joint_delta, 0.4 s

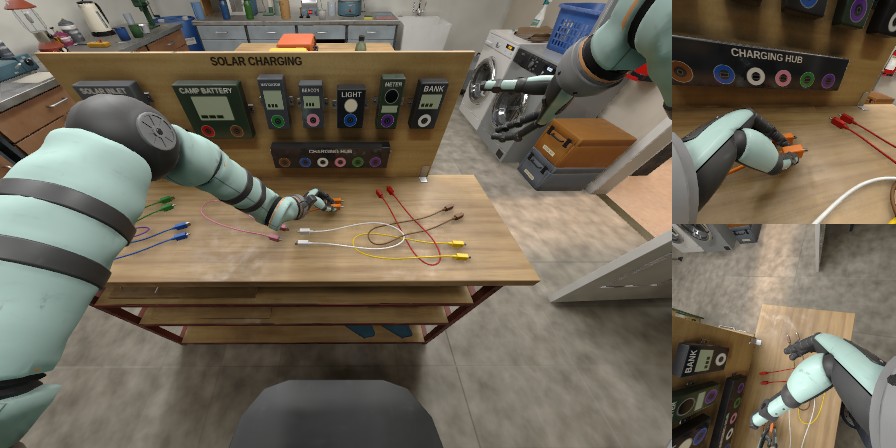R joints 69 69 -18 110 120 -129 -146, 541 -274 331, 71 54 -45, 0 -64 -77, 81, tips 13 -10 103, 18 89 104, 3 90 105. L joints 112 25 -146 85 -29 -39 -106, 608 6 28, 8 -78 -62, -99 -10 0, 0, tips 13 -31 104, 13 -49 105, 5 -37 55. Torso joints 240. Base. Head 0 42. Camera 144 -2 501, 64 0 -77, 0 -100 0

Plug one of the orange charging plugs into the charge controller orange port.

R501502501500502500500500t500500500 L630569493606497540501500t503477488i505523488m500500498 B500500500
